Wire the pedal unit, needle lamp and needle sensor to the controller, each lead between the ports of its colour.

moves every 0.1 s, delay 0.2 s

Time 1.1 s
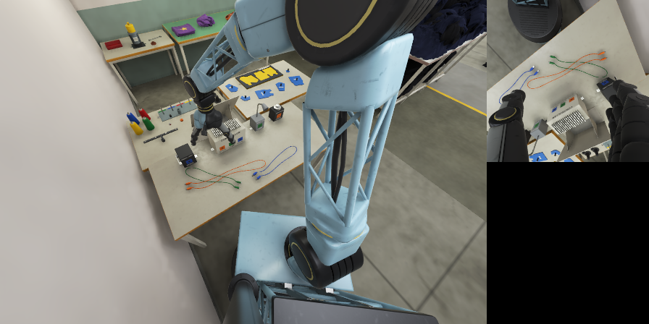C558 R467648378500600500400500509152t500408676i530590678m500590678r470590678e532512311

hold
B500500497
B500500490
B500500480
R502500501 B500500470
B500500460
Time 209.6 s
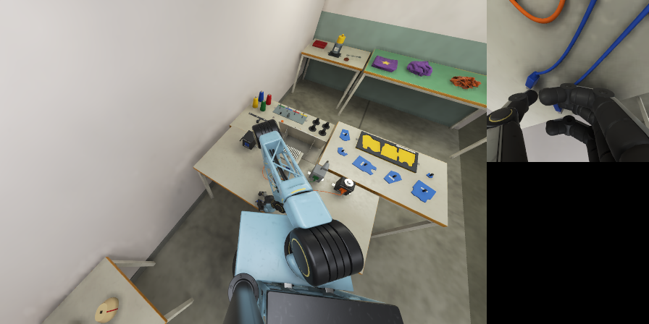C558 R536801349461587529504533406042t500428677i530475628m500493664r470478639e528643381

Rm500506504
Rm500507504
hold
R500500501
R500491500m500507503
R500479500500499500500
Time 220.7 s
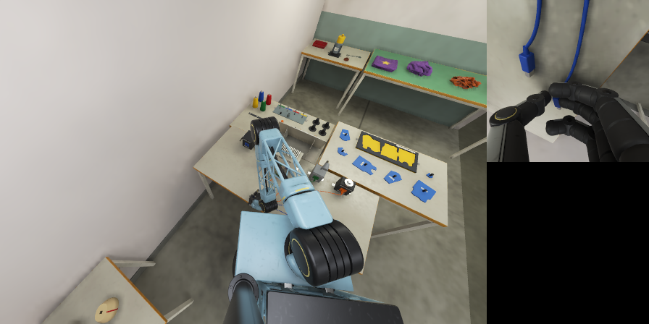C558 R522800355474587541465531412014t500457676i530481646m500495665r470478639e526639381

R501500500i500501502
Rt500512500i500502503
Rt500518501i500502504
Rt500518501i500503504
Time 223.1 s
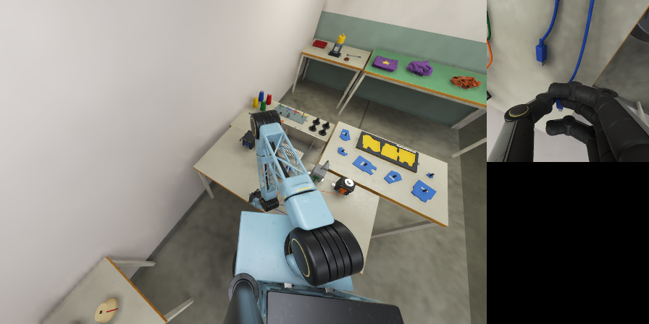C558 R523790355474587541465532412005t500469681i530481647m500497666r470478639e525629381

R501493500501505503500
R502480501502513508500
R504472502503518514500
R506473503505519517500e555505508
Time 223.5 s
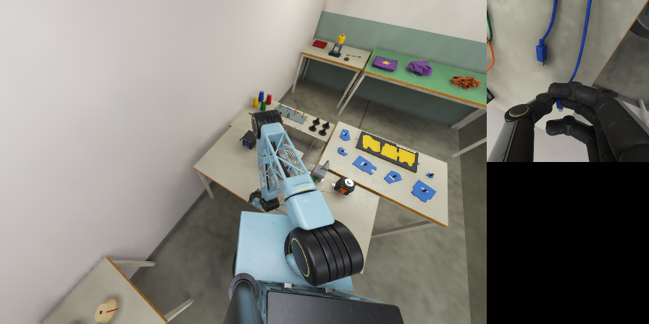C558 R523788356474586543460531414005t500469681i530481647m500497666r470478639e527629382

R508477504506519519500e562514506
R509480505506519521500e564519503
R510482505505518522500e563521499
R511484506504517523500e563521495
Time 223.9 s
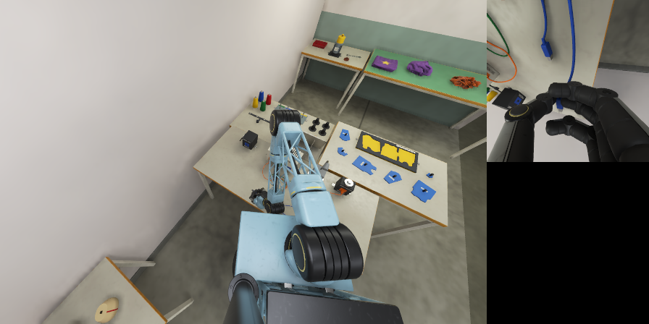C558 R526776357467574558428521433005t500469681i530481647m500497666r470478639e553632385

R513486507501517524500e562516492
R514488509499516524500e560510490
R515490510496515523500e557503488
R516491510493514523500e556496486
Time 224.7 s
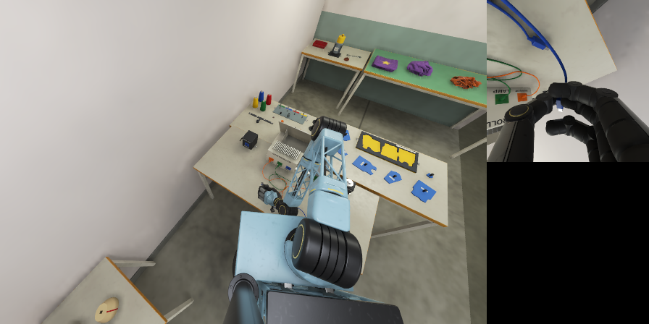C558 R537766365457556571411461477005t500469681i530481647m500497666r470478639e601635376

R518496512490512523500
R519497512490512523500
R520498512490511523500e542497474
R522498513490510523500e541497472
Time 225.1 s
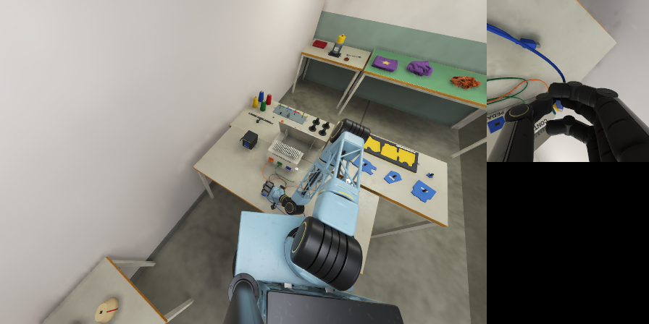C558 R545764370452551572427431500005t500469681i530481647m500497666r470478639e619633367

R523499514490510524500
R525501515490509524500
R531503518493507523500
R538506522497503519500
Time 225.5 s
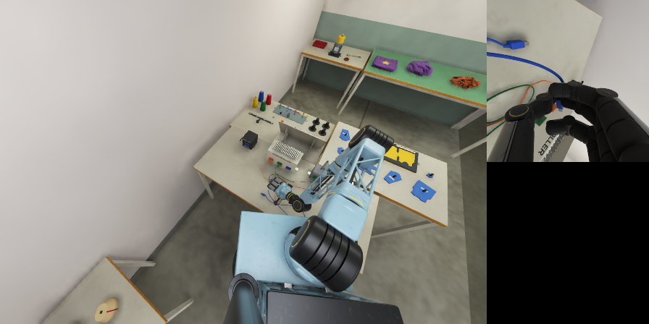C558 R552764375448545572452414519005t500469681i530481647m500497666r470478639e632632359

R544511526501500515500
R545517528504498512500
R541524529504498509500
R537530528504498506500
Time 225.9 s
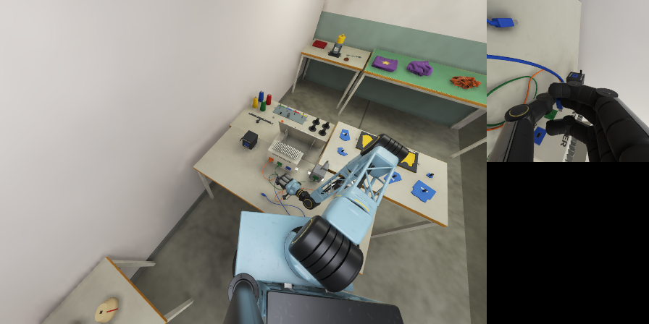C558 R571768387439531573479405522005t500469681i530481647m500497666r470478639e644637347

R529533525503499504500
R520531521
R511522514
R504510506
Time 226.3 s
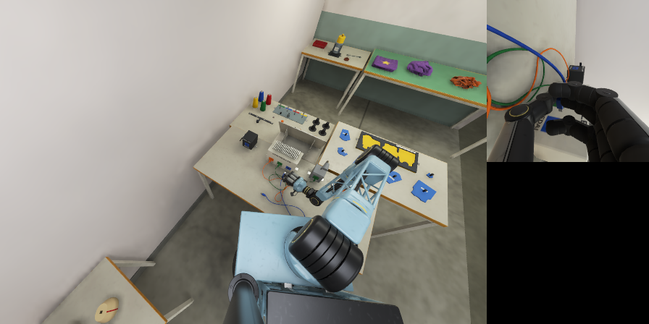C558 R584781397435523572485403518005t500469681i530481647m500497666r470478639e643651345

hold
R500499500
hold
hold
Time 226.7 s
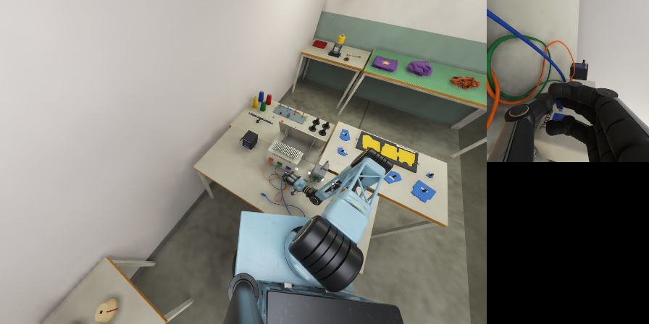C558 R585784399435523573485403518005t500469681i530481647m500497666r470478639e642653346

hold
R499499500
hold
hold
hold
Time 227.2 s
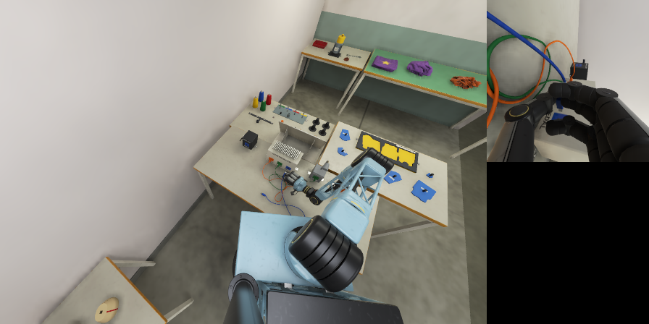C558 R585783399436523573485403518005t500469681i530481647m500497666r470478639e642653346

R507504512500501500500
R513508523
R515508525500501500500
R512504520
R507501511
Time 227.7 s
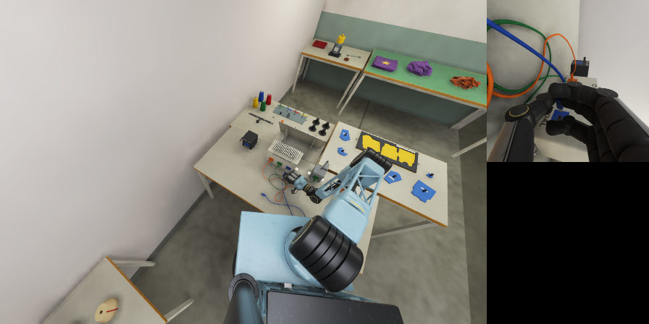C558 R588785404436523573485403518005t500469681i530481647m500497666r470478639e641654346

hold
hold
R500500500
hold
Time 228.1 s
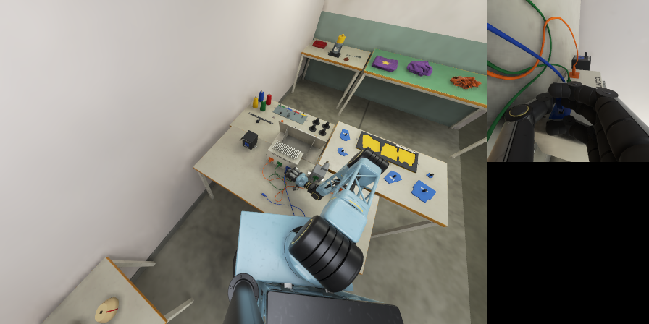C558 R591786409437523574485403518005t500469681i530481647m500497666r470478639e640655347

R500500499
R501499498
R501499499
R501500501
R501500502
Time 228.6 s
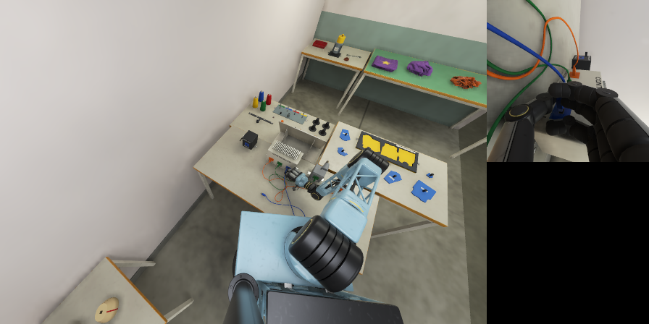C558 R591786409437523574485403518005t500469681i530481647m500497666r470478639e640655347

R501500502
R502499502
R502500502
R501500503
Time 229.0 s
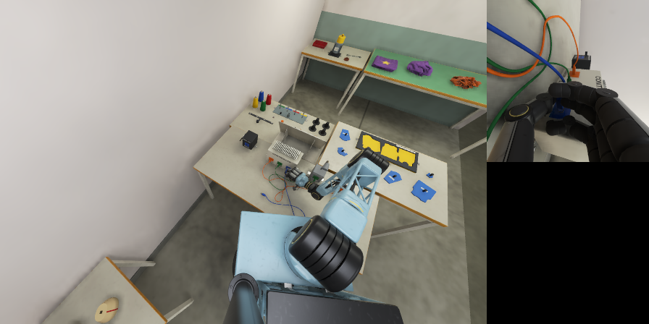C558 R592786409437523574485403518005t500469681i530481647m500497666r470478639e640655347

R501500503
hold
hold
hold
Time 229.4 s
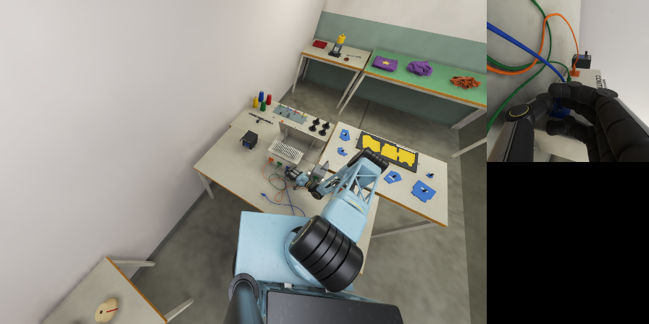C558 R592786410437523574485403518005t500469681i530481647m500497666r470478639e640655347

R501500502500503500500
R501500502499506501500
R501500502498508502500e508501492
R501500501498509502500
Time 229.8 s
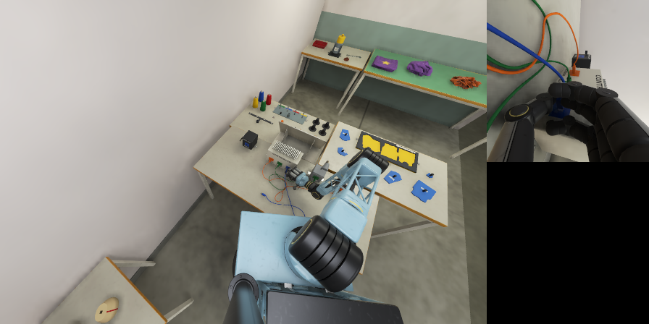C558 R592786411439523575486403519005t500469681i530481647m500497666r470478639e641655346

R501500501499509501500
R501500502499509501500
R501500503499508501500
R502500503499506501500
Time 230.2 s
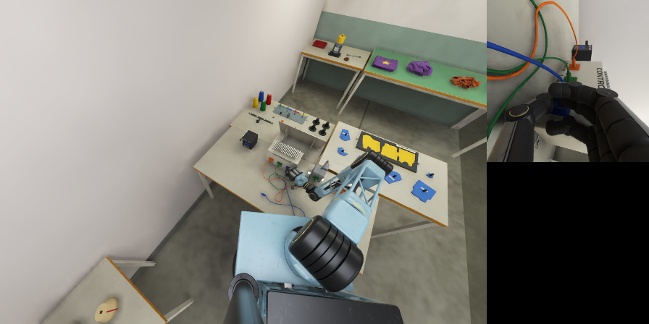C558 R593786411448524582490403522005t500469681i530481647m500498666r470478639e644656343

hold
hold
hold
Rt500501500m500508506
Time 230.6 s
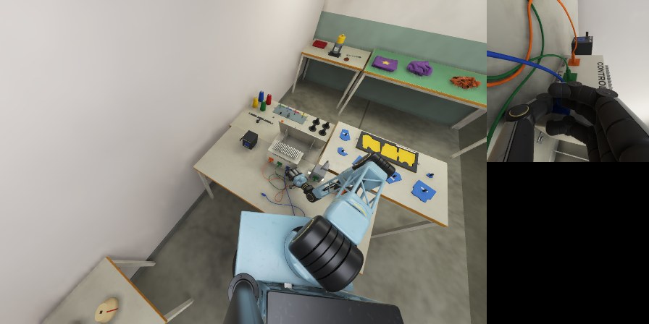C558 R593786412453524585493403524005t500469681i530481647m500498666r470478639e645656342

Rt500501500m500511507
Rt500501500m500514508
Rm500512506
Rt500501500m500504504
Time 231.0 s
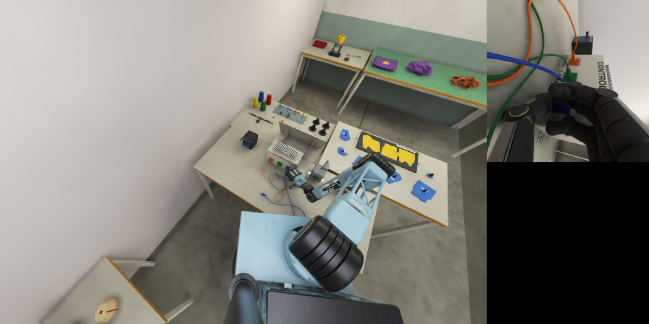C558 R593786412453524585493403524010t500469681i530481647m500502670r470478639e645656342

Rm500498501
Rt500501499m500495499
Rr500501500
hold
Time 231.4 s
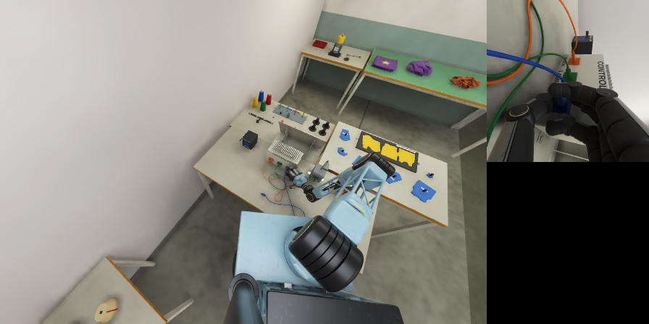C558 R593786412453524585493403524020t500468681i530481647m500511676r470478639e645656342

Rt500501500
Rr500501501
hold
Rr500501502
R498501498r500500502
R495501497r500500502
R493501495
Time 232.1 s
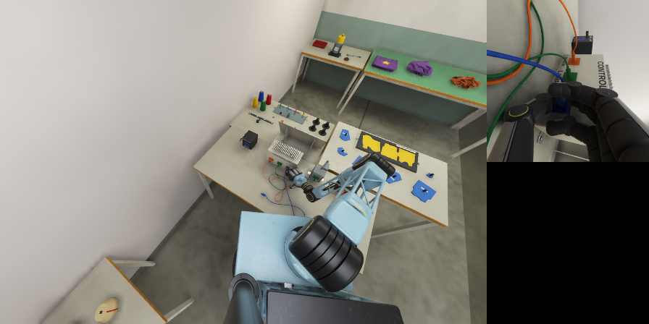C558 R593786412453524585493403524017t500468681i530481647m500508675r470478639e645656342

R492499494r500500499
R494498495
R497496498m500500501
hold
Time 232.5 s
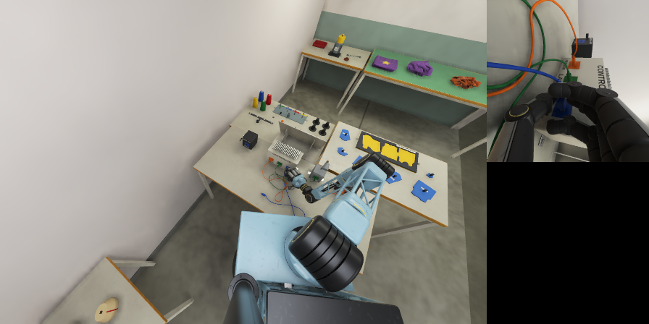C558 R590786410453524585493403524016t500468681i530481647m500508675r470478640e644656342

hold
Rm500500501
hold
Rm500490494
Rm500489494
Rm500490494
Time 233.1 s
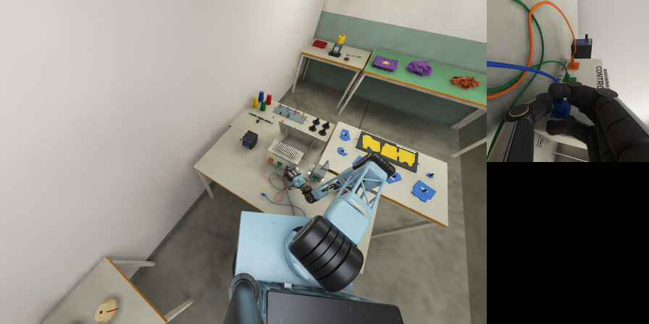C558 R590785409453524585493403524015t500468681i530481647m500506675r470478639e645656342

Rm500493494
hold
Rm500496495
Rm500496496
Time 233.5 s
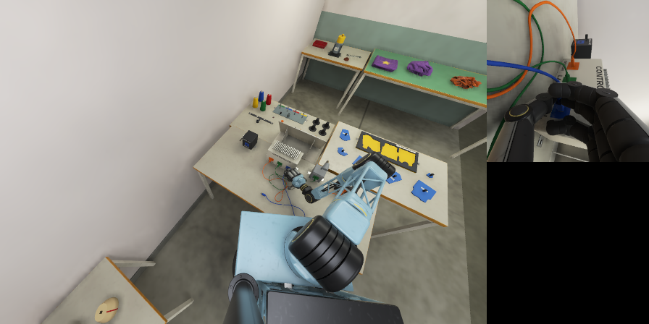C558 R590785410453524585493403524005t500468681i530481647m500497669r470478639e645656342

hold
Rm500497497
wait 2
R500500501
R502500503
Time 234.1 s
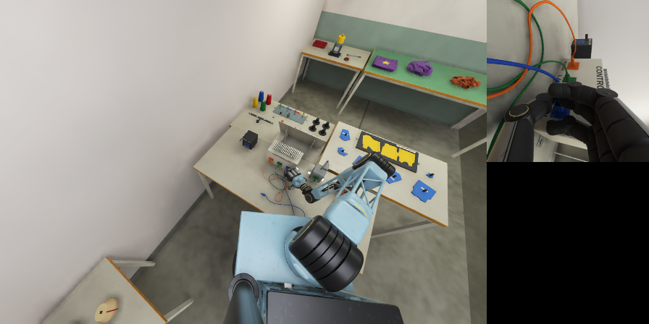C558 R590785410453524585493403524004t500468681i530481647m500495666r470478639e645656342

R503499504
R503499505
R504499505m500497498
R504499506m500496497
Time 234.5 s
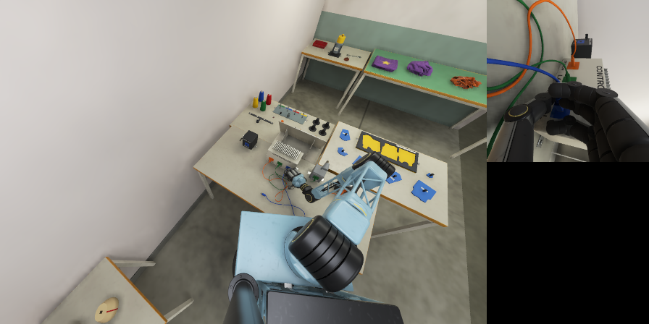C558 R591785410453524585493403524004t500467681i530481647m500494665r470478639e644655343

R505499507m500495497
R505499507m500495498
hold
Rm500498501
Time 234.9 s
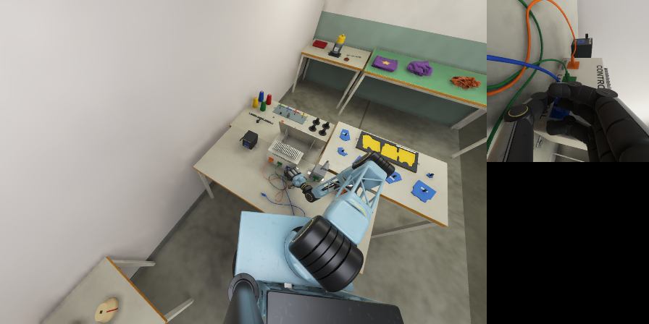C558 R591785411453525585494403525003t500465681i530481647m500492662r470478639e644655343

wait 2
R505499505
R505498506
R505497506
R505496505
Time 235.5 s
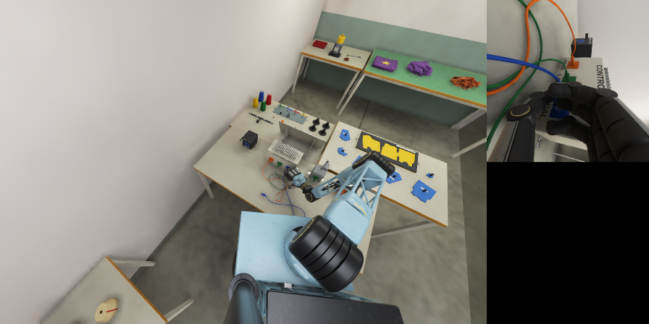C558 R591785411453525585494403525003t500464682i530481647m500490662r470478639e644655343

hold
hold
Rm500506503
Rm500509504
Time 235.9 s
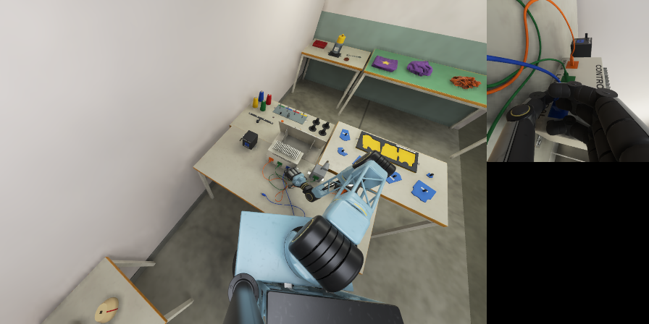C558 R591784411453525585494403525003t500463682i530481647m500489662r470478639e644654343

Rm500512505
R504497505m500512506
R504497506m500511507
R502496504m500498500
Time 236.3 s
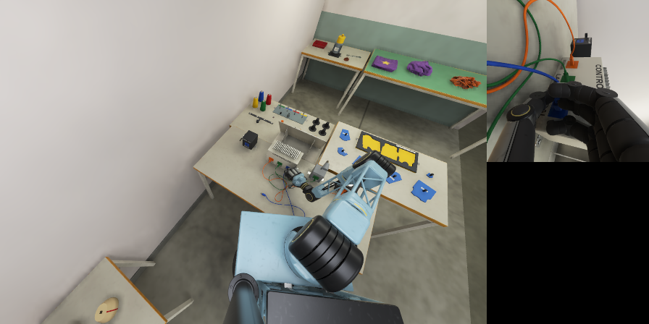C558 R591784412453525585494403525009t500464682i530481647m500496664r470478639e644654343

R501495503m500492497
R501496503m500491496
Rm500494497
hold
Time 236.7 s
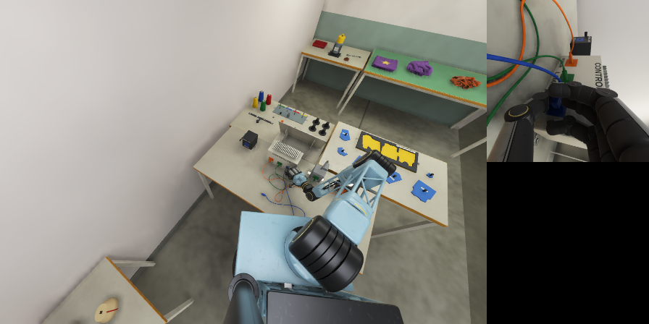C558 R592784413453525585493403525012t500461683i530481647m500497666r470478639e644654343

Rr500499499
Rt500502500m500508506
Rt500479497m500510507
Rt500480497m500509507
Rt500482496m500507505r500501500
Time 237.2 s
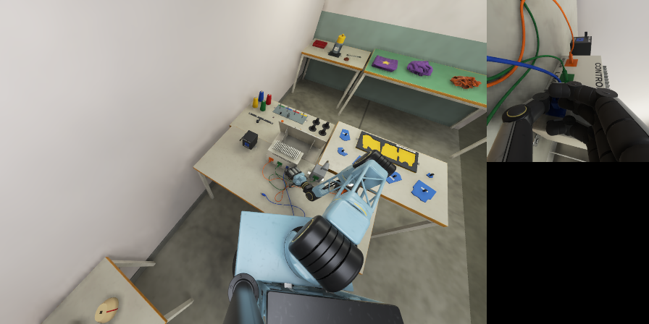C558 R592784413453525585493403524013t500461682i530481647m500496667r470478639e644653343

Rt500487498m500505505r500502502
Rt500497500m500505505r500503503
Rt500501501m500505504r500504504
Rm500504503r500504504
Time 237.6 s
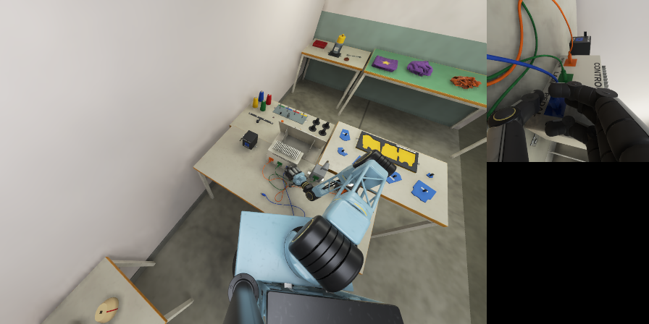C558 R592783413453524585493403524040t500441679i530481647m500505673r470477637e644653343

Rr500503504
hold
Rt500501500r500501503
Rr500500502
Rr500499501
R501499499r500499499
R505499489r500499497
R509497478499498500500r500499496
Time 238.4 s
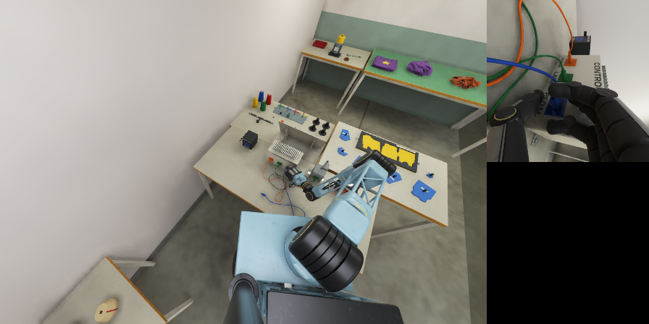C558 R592783413454524585493403524044t500443680i530481647m500510678r470478640e644653343

R508493472495492496500t500506499r500500498
R503488472491484491500t500510498r500501500e497455515
R499486478489479487500t500511497
R496486481489478485500t500509497r500500501
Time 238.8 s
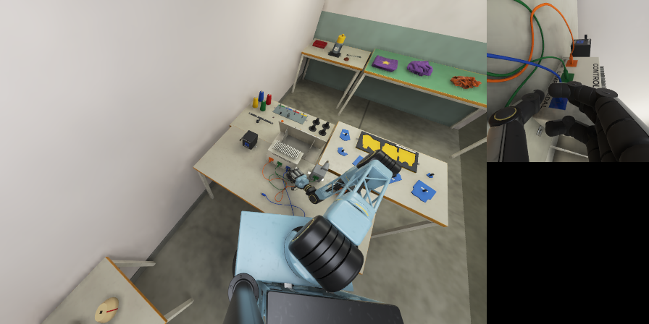C558 R595781404449530580488405528042t500445679i530481647m500510678r470477637e646644345

R494484482490479486500t500506498r500500501
R493484484492482487500t500504499
R495489490495489492500
R497496497498495497500
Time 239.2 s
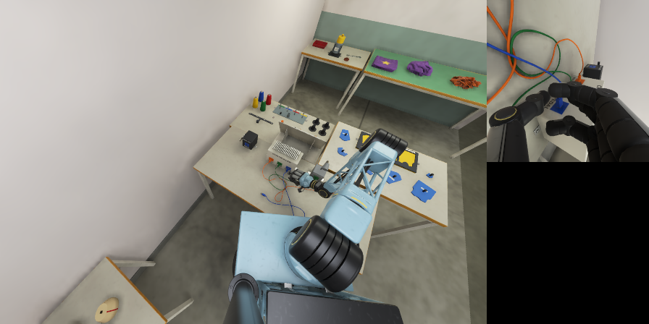C558 R593776395437551558461414533032t500455676i530481647m500510678r470478639e636622356

hold
hold
Rt500493500i500529525m500522502r500523527
Rt500489499i500611530m500540500r500600542
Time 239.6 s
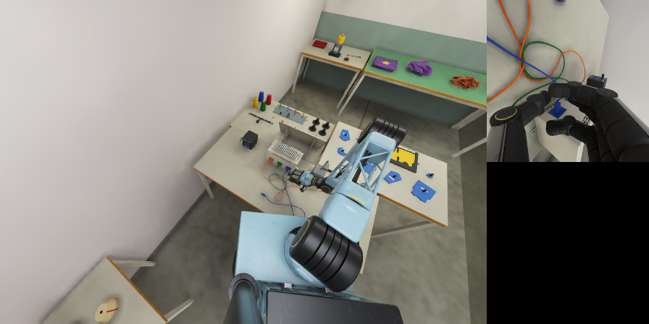C558 R592774393436556552454417533030t500457676i530481647m500510678r470478639e634620357

Rt500486499i500638506m500536500r500643513
Rt500487500m500524500
Rt500487500m500521499
Rt500487500i500515488m500518499r500519487
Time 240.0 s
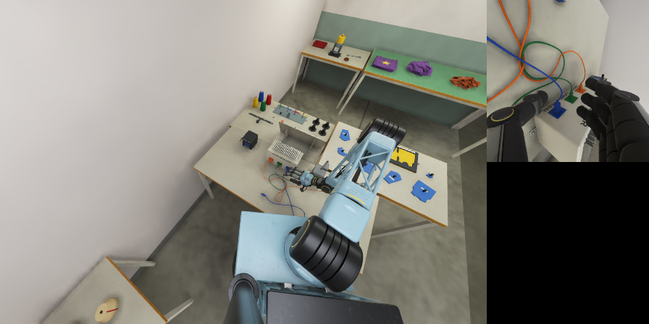C558 R592774393435556552454417532075t500446676i530594677m500545679r470587679e634620358

Rt500487500i500506495m500517499r500506495
Rt500489500m500514499
Rt500489500m500513500
Rt500489500m500512500r500503497
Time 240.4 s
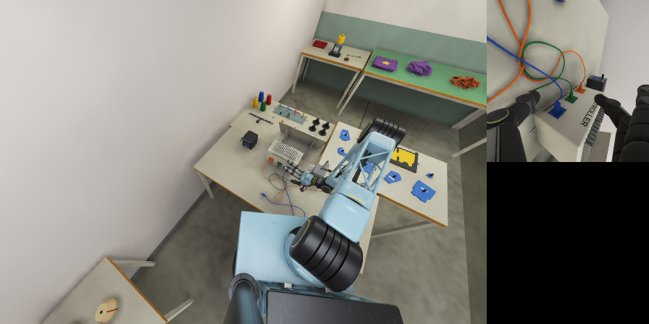C558 R592774393435556552454417532110t500432676i530624658m500566678r470624658e634620358

R500498500500500499500t500501501m500496500r500503497
R499494502498500493500t500517500m500489500
R497490505497500487500t500517500m500489500
R495491509496500485500t500510499m500492500
